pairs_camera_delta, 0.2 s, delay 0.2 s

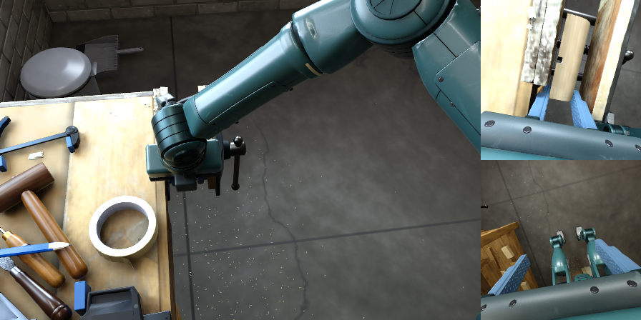R 433 -95 557, -4 55 83, 99 -9 11, 110. L -94 32 740, -7 32 94, 99 -8 10, 34. Camera 1483, 4 -55 -83

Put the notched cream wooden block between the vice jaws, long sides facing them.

R: position x=+0 y=+0 z=+0 | L: position x=-1 y=+7 z=+9 rotation rx=+0.1 ry=+0.0 rz=+0.0 grip=-34
